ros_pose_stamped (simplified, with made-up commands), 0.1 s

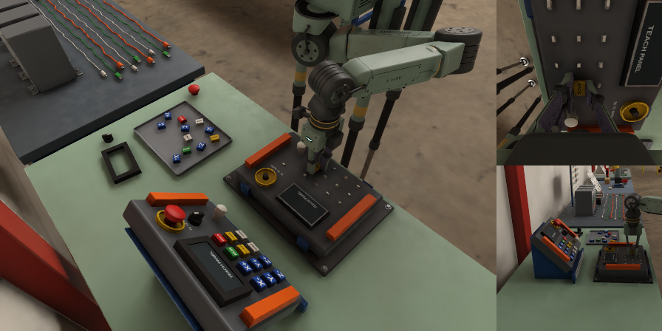R 496 253 70, 0 0 -100, 100 -4 0, 19. Base. Camera 962 545 716, -41 -49 -77, -74 67 -3
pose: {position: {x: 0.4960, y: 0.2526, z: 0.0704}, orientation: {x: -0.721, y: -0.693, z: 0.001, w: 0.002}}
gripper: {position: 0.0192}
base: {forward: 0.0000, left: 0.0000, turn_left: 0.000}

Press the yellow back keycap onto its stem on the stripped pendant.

pose: {position: {x: 0.4960, y: 0.2526, z: 0.0764}, orientation: {x: -0.721, y: -0.693, z: 0.002, w: 0.001}}
gripper: {position: 0.0000}
base: {forward: 0.0000, left: -0.0001, turn_left: 0.000}
